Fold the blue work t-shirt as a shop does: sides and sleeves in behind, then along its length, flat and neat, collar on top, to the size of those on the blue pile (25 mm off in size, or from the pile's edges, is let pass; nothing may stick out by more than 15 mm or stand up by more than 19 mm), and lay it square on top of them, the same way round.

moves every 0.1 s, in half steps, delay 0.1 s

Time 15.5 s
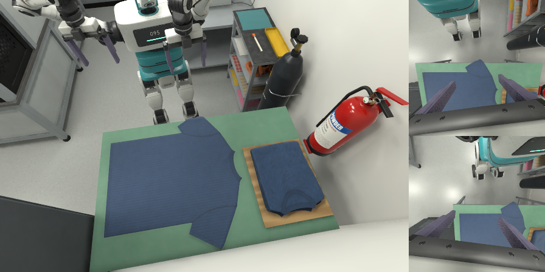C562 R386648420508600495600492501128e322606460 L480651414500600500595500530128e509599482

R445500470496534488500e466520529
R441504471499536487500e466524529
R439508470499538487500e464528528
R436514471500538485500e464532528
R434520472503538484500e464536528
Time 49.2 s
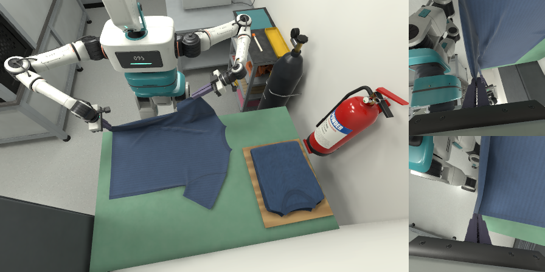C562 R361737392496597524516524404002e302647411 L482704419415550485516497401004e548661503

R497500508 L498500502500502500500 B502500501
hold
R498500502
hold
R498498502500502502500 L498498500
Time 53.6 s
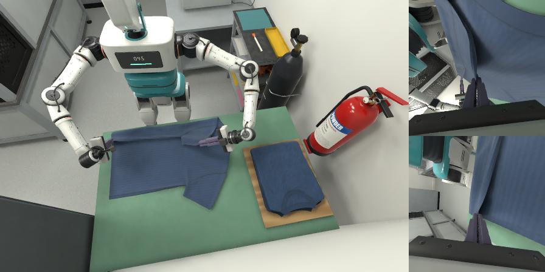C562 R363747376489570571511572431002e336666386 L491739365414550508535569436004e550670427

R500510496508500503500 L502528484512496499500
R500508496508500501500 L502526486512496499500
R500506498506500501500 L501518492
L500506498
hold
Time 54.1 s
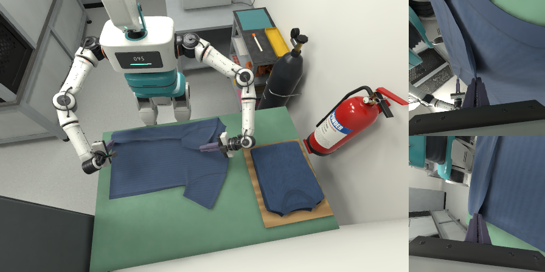C562 R363749374488564576510577437002e344672384 L491746361414550510537575445004e545674420

hold
hold
R503500494498500500500 L500502496504498498500
R503502488494500499500 L499506494508496499500
R506502487494500499500 L497508494510496499500
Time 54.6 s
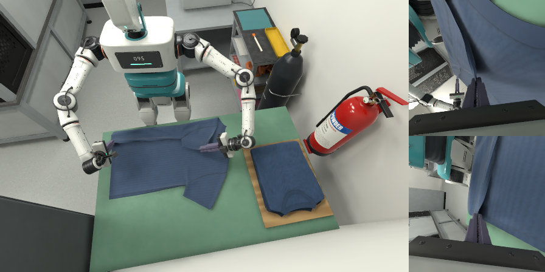C562 R364749374488565575510576436002e344672384 L491746361414550510539576447004e545674420

R506502487494500499500 L499510494510496499500
R506504487494500499500 L499508494510496499500
R504504486494500497500 L499508494510496499500
R504502486494500497500 L497508494508496499500
R504502486492500499500 L497510494508496497500
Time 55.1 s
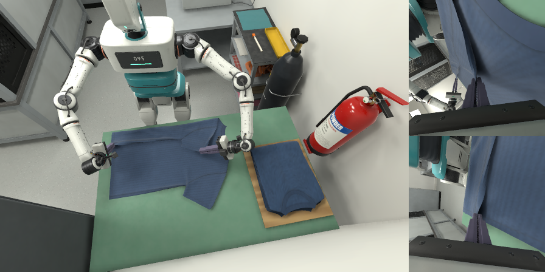C562 R365750370489569571511572431002e345671384 L491748359414550511541580456004e542676416

R506502487492500499500 L497510494510496497500
R505502489494500499500 L499508494510496499500
R503502492
hold
L498500500
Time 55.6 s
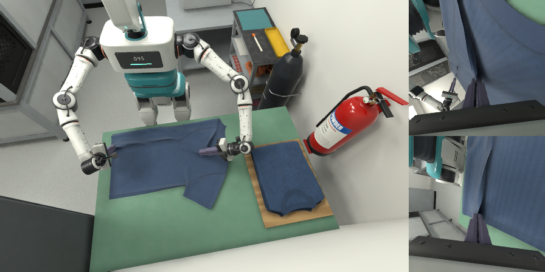C562 R366750367489573568512568428002e345670384 L490750358414550512543582463004e540678414

hold
hold
hold
R500500500500500500518 L500500500500500500516
hold
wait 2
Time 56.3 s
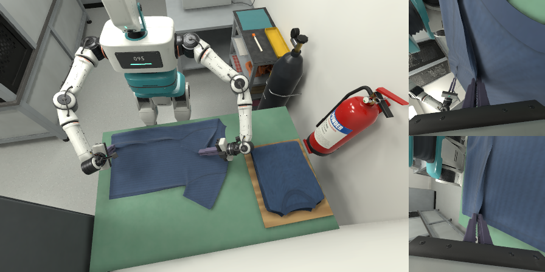C562 R366750367489573568512568428016e345670384 L490750358414550512543582463005e540678414

R500500498 L502500498
R501500494496500500500 L508500497
R501500490492500499500 L512500497
R502496486490500499500 L515498496
R504496484490500499500 L515496496
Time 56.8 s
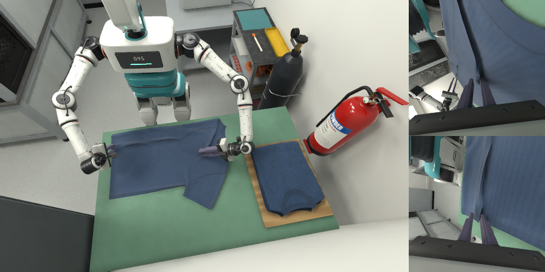C562 R366750366489575565512566426020e344669384 L491750358414550512543582463019e539678413

R504496484490500499500 L517494494
R502494484492500499506 L517492494500500500506
R502494482492500497500 L515490494
R502494480490500497508 L513490492498500500509
R502490482484500498500e482470502 L515488492494502501500
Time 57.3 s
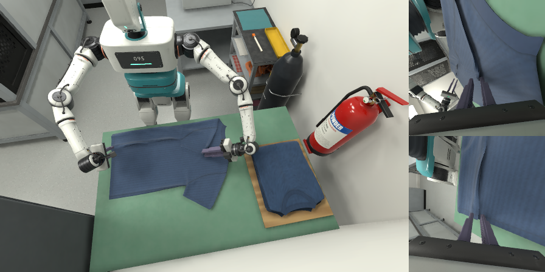C562 R367749362491580559513559421020e342666384 L496748356414550512543582463020e538678412

R504486480480500498511 L515484492492504501500
R504480480478500497500 L515480492490506501500
R503476478476500495500 L515476492488506501505
R503472476476500495500 L515472492488504503500
R503470474478500495505 L517468490488504503500
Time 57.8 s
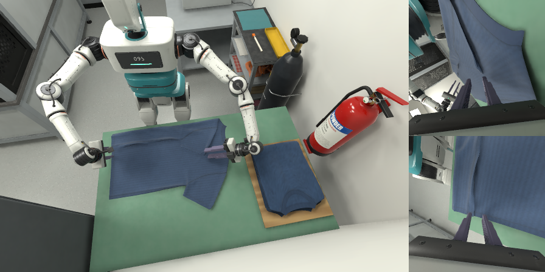C562 R368745356493590543515543411031e335657386 L500743354414550511541579455034e538677411

R505466474478500497500 L518464488488506501500
R505466476480500498500 L514466488490506501500
R502478486488502497500 L509478493
R501494494 L502494498498500500503
R500500498500500500500 L500500500500500500500
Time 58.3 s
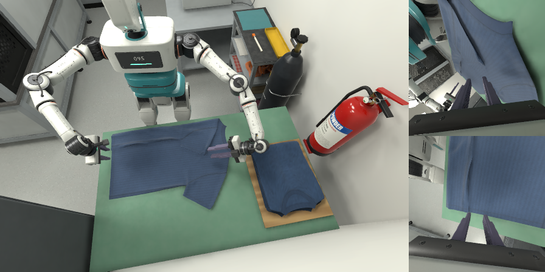C562 R369737350496597526515526405036e328649390 L504735351414550510538575446034e538674410

hold
hold
hold
hold
B504500504
B515500514
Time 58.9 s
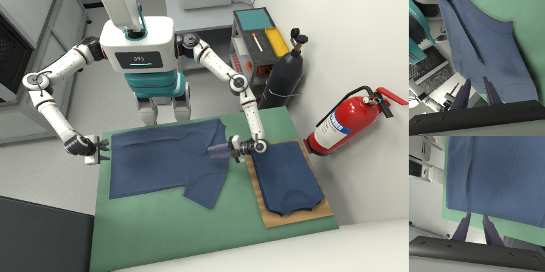C562 R369736350496597526515526405036e328649390 L504735351414550510538575446037e538674410

B527501524
R503504496 L502504498 B530501527
B521500519
R497498504 L500498502
hold
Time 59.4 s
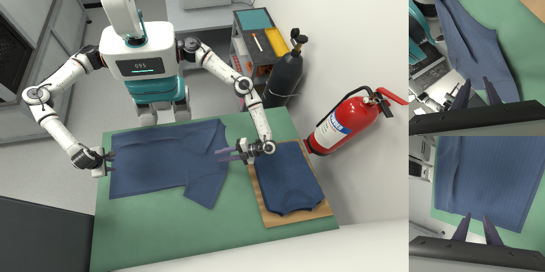C562 R379737335494596526522527406036e335649372 L513735346414550504541575449037e543674408

L498498502
hold
hold
hold
E500502
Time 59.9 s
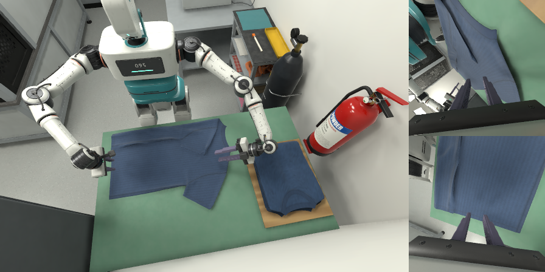C562 R378737335494597525522526406036e335649372 L513735346414550504541575448037e543674408

E496516
E491536
E488548
E490541
hold
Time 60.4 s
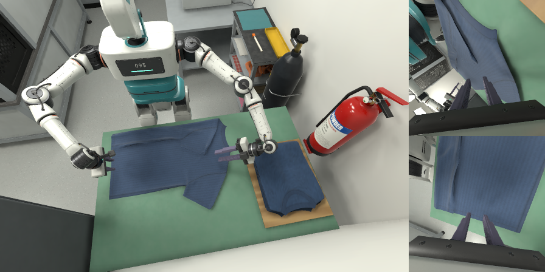C562 R378737335494597525522526406036e335649372 L513735346414550504541575448037e543674408

hold
hold
hold
hold
hold
R498500484498500500500 L497500467495496491500
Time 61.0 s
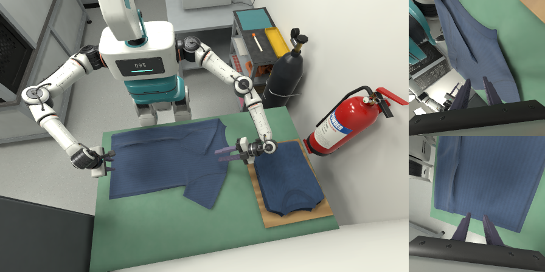C562 R378737335494597525522526406036e335649372 L513735346414550504541575448037e543674408

R499502465494502499500 L491502434490492484500
R500504460492502499500 L489502424486490482500
R500504460492502499500 L492504428487488480500
R500502462492502499500 L494502430487488480500
R497504463492502499500 L492504432486488482500
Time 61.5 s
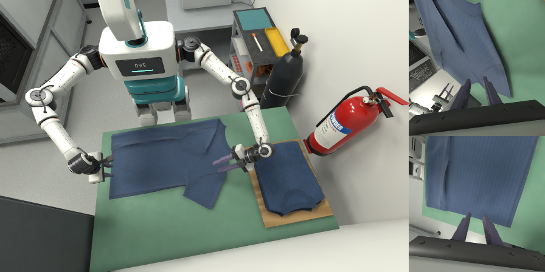C562 R378737326495598520521521404036e338651371 L511735330422562492556563446037e539672403

R499506465492502499500 L491506436486490482500
R501506468494502499500 L493506438489490480500
R500506470494500499500 L494506443489488480500
R498508469492502499500 L494508445486488482500
R498510471492502499500 L495508449486488482500
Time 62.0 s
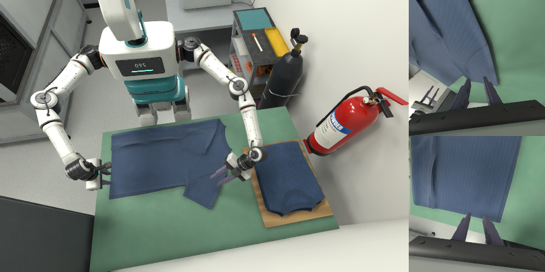C562 R378739317497599515520515403036e341653369 L509737313436573477571545446037e536668399

R500510474492502499500 L493508452487490480500
R499510476492502497500 L494510457487490480500
R499510476492502497500 L494512459488488482500
R499510478492502499500 L494510461488488482500
R501512480492502499500 L495512467487490480500
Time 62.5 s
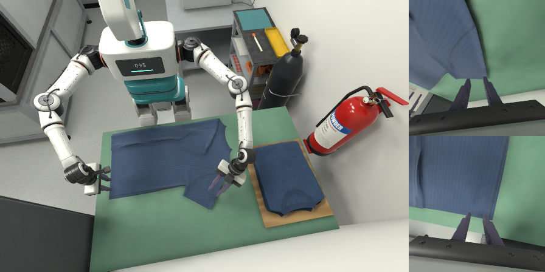C562 R378742310499600508518508402036e343655369 L507740300453580462583525450037e535665398

R501512482492502499500 L494510471487490480500
R502512484494502499500 L494512473486488482500
R502512486494502499500 L493512477486488482500
R502514488494500499500 L495514481488490482500
R502516488496500499500 L494514483
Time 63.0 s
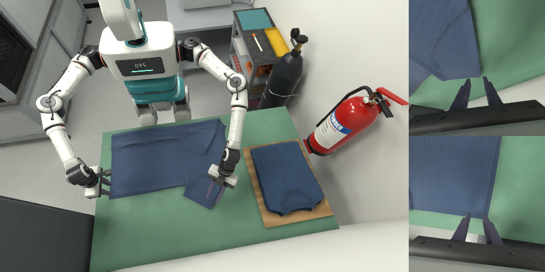C562 R378745306500600502516502401036e344657369 L505743293472581448590504457037e534660397

R502522488 L494520485
R501526490 L498528488500500498500
R501528492 L494528489
R501524494498500500500 L495524491
R501522496 L497522495
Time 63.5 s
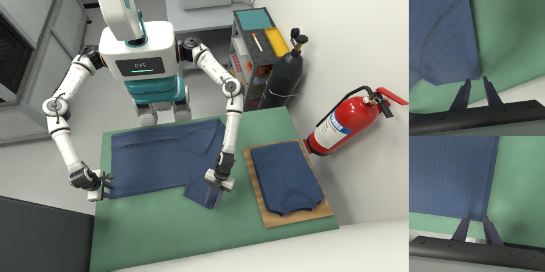C562 R379751303500600501516501401036e347661368 L504749289475581447591500458037e529662393

R498518498 L500518498
R500512498 L500514498
R500508498 L500508498
R500508500500500500497 L500506500
R500506500500500500509
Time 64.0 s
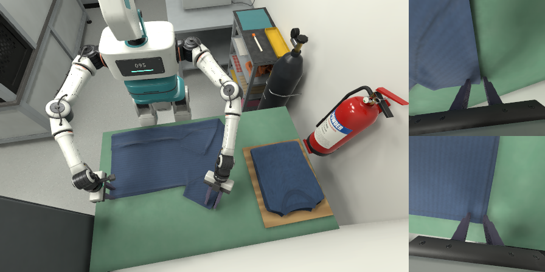C562 R379755303500600500516500401036e348664368 L504753289475581447591500458037e527666392

L500504500
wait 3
R500506500500500500490
hold
hold
R500506502500500500506 L498504500500500500495
R500506502500500500496 L498504502500500500491
R499506504 L496504501
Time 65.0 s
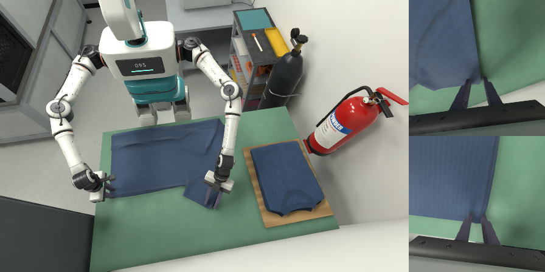C562 R379755303500600500516500401027e348664368 L504753289475581446591500458036e528666392

R499506504500500500497 L496504501502500500487
R499506506 L496504501
R499506506500500500495 L498504502500500500495
R499506506
R499506506502500500495 L498504502500500498496
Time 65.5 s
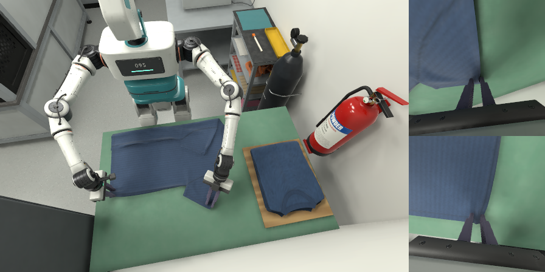C562 R378755304500600499516499401019e347663368 L503753289475581447591500458018e528666392

L496504501
R499506508502500500492 L496504501500500500493
R499506510502500500493 L493504503500500500493
R497506510502500500495 L496504501
R497506510 L495504503502500500495
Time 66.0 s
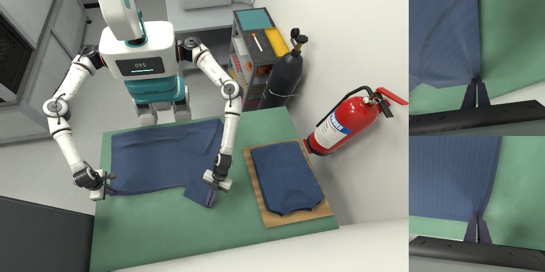C562 R379755305500600499516499401005e346663368 L502753290475580446591500458005e528665392

L493504503
R497506506
hold
hold
hold
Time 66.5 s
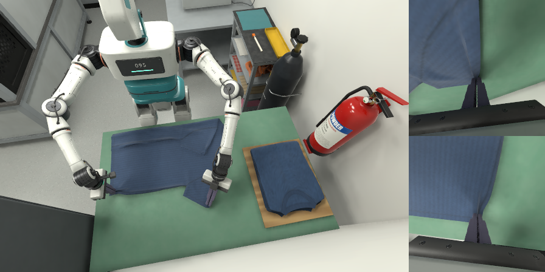C562 R378755305500600500516500401002e345663368 L501753290475581446591500458004e528664392

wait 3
R497502506 L495496503500504500500
R497496506 L497490506500508500500
R497492504 L499484506498508502500
R498488502 L499480506498508502500
R500488502 L499476508498508502500
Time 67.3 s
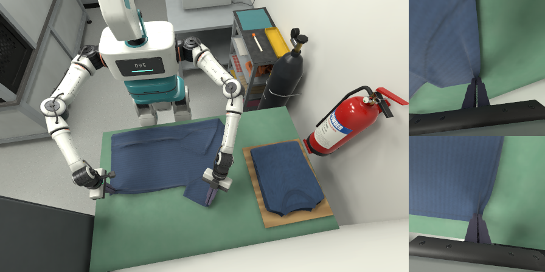C562 R378754306500600500516500401002e344662368 L501751291472580447589500454004e530664393

R500488502 L498474512498510502500
R500486502 L498474514498510502500
R498484502 L498474514498510502500
R498484502496500497500e485482504 L498470516498512502500
R497484504494500497500e479480505 L499468520498516502500
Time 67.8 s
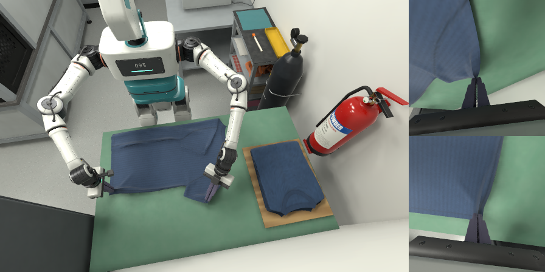C562 R378750307500600500516500401002e343660369 L500744295467579448584500446004e534661397

R499482508494500497500e475480508 L497462524496518501500
R499482510497500495500e474480510 L496460528496518501500
R497480510497500495500e474482510 L496454530496518501500
R496480512494500497500 L495454534495520503500
R498480512494500497500 L493454535495520503500
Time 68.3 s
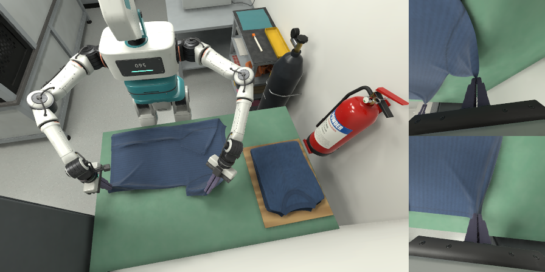C562 R377745309503600495516495401002e336654371 L500733302458576451574498433004e541658404

R496482514494500497500 L495458538498518502500e520482527
R496482514494500497500 L495460538498518502500
R498484514497500495500 L492462539497518504500
R498484514497500495500 L494464540495518503500
R496486514494500497500 L494466540496518501500
